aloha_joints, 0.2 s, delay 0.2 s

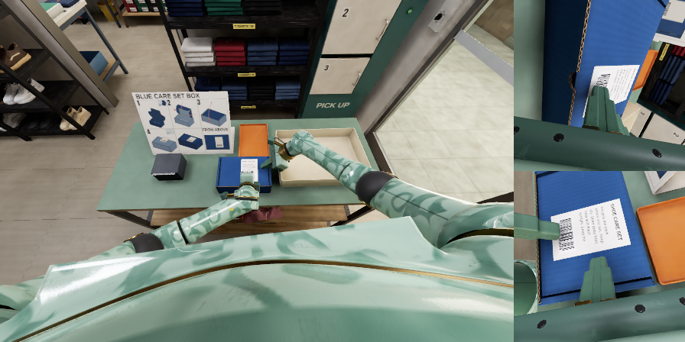R joints 35 18 -48 55 98 -66 120, 475 -90 894, 7 64 -76, 99 -11 0, 0. L joints 21 6 -70 77 -4 -71 4, 421 -15 892, 71 -7 -70, 69 -7 72, 0. Torso joints 526. Base. Camera 84 -8 1546, 49 -6 -87, -13 -99 0
[0.373, 0.105, -1.222, 1.346, -0.065, -1.240, 0.078, 0.00, 0.607, 0.320, -0.845, 0.958, 1.709, -1.144, 2.088, 0.00, 0.526, 0.000, 0.000, 0.000]

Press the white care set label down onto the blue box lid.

[0.352, 0.209, -1.188, 1.575, 0.049, -1.375, 0.033, 0.10, 0.577, 0.456, -0.854, 1.200, 1.708, -1.189, 2.247, 0.12, 0.525, 0.000, 0.000, -0.001]
